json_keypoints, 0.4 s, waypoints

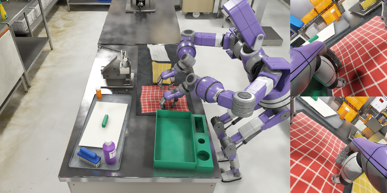R 563 -57 23, 10 -1 -100, 99 -11 10, 31, tips 14 23 124, 21 69 125, 4 69 125, -13 70 122. L 583 116 23, 10 -1 -100, -99 11 -10, 32, tips 15 -22 125, 21 -69 125, 4 -69 125, -12 -70 122. Base. Camera 862 1146 958, -11 -77 -63, -99 14 0
{"right": {"points": [551.3, -56.0, 142.0, 537.8, -54.6, 20.0, 588.2, -60.3, 25.1], "thumb": [14.4, 23.2, 124.3], "index": [21.2, 69.4, 125.1], "middle": [4.1, 68.9, 125.0], "ring": [-12.8, 69.8, 122.0]}, "left": {"points": [570.8, 117.4, 142.0, 557.0, 118.8, 20.0, 608.2, 112.9, 25.2], "thumb": [14.5, -22.3, 124.6], "index": [21.1, -69.2, 125.1], "middle": [3.8, -68.9, 125.4], "ring": [-12.1, -69.6, 121.6]}, "base": [0.0, 0.0, 0.000]}

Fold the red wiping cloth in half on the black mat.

{"right": {"points": [573.9, -59.5, 137.8, 562.4, -58.4, 16.4, 605.7, -63.3, 20.1], "thumb": [15.0, 26.3, 123.9], "index": [21.1, 69.3, 125.1], "middle": [4.1, 68.7, 125.3], "ring": [-12.8, 69.2, 122.0]}, "left": {"points": [593.2, 115.4, 138.7, 583.3, 116.2, 17.4, 623.5, 111.6, 20.9], "thumb": [15.2, -26.1, 124.0], "index": [21.0, -69.4, 125.1], "middle": [3.8, -68.9, 125.5], "ring": [-12.6, -69.3, 121.7]}, "base": [0.0, -0.1, 0.000]}
